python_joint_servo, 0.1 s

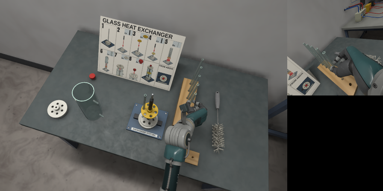R joints 40 31 -17 73 4 -50 102, 773 -362 187, 78 29 -56, 35 -94 0, 0, tips 15 36 124, 16 56 125, 6 44 67, -10 40 60, -21 40 54. Torso joints 664. Base. Camera 375 -235 918, 45 9 -89, 29 -96 4
arm.servo_j([0.695, 0.540, -0.288, 1.274, 0.067, -0.877, 1.782])
arm.gripper.move(0.000)
arm.move_thumb(0.015, 0.036, 0.124)
arm.move_index(0.016, 0.056, 0.125)
arm.move_middle(0.006, 0.044, 0.067)
arm.move_ring(-0.010, 0.040, 0.060)
arm.move_little(-0.021, 0.040, 0.054)
torso.move(0.664)
base.move(0.000, 0.000, 0.000)

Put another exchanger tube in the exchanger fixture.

arm.servo_j([0.709, 0.544, -0.286, 1.286, 0.078, -0.899, 1.770])
arm.move_thumb(0.016, 0.046, 0.121)
arm.move_index(0.018, 0.046, 0.121)
arm.move_middle(0.006, 0.044, 0.066)
arm.move_ring(-0.010, 0.041, 0.058)
arm.move_little(-0.021, 0.040, 0.053)
